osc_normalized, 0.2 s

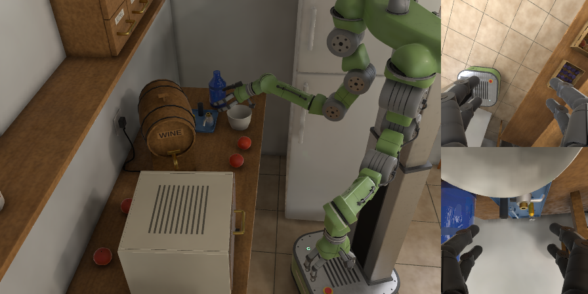R 489 -514 143, 74 -46 -50, 53 85 1, 106, tips 18 -61 147, 18 61 146, -18 61 146, -18 -61 146. L 372 447 131, 0 0 -100, 100 9 0, 106, tips 18 61 147, 18 -61 147, -18 -61 147, -18 60 146. Base. Camera 818 1141 1286, -14 -75 -65, -98 22 -4

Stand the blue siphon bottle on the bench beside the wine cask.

[-0.184, -0.238, -0.011, 0.001, 0.003, -0.129, -0.68, 0.000, 0.000, 0.000, 0.000, 0.000, 0.000, 0.000, 0.000, 0.000, 0.000, 0.000, 0.000, 0.000, 0.000, 0.000, 0.000, 0.000, 0.000, -0.68, 0.000, 0.000, 0.000, 0.000, 0.000, 0.000, 0.000, 0.000, 0.000, 0.000, 0.000, 0.000, 0.000, 0.000, 0.000]
